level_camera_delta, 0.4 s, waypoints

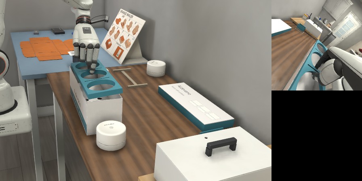R -173 486 1304, -2 100 -9, 31 -8 -95, 1, tips 21 51 175, 23 82 178, 10 64 89, -15 61 80, -31 60 72. Base. Camera 655, 2 41 91, 100 -5 0

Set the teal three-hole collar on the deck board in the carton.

R497506503503500501499t502516495i503484494m500500500r500500500l501499500 B500500500
